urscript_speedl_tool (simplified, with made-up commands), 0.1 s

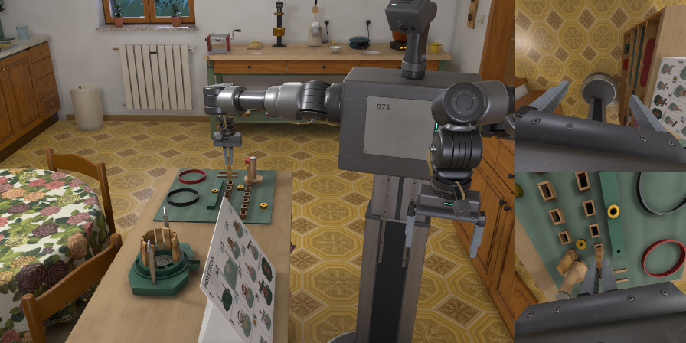R -131 806 1834, 0 100 0, -100 0 7, 8. L 357 553 824, 0 100 0, -94 0 33, 110. Base. Camera 932, -1 42 91, 100 2 0

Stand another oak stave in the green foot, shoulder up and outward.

right: speedl(in_tool([0.165, 0.027, -0.120, -0.02, -0.01, 0.22]), a=5)
right: rq_move(255)
left: speedl(in_tool([0.000, 0.000, 0.000, 0.00, 0.00, 0.00]), a=5)
left: rq_move(0)
set_base([0.000, 0.000, 0.00])
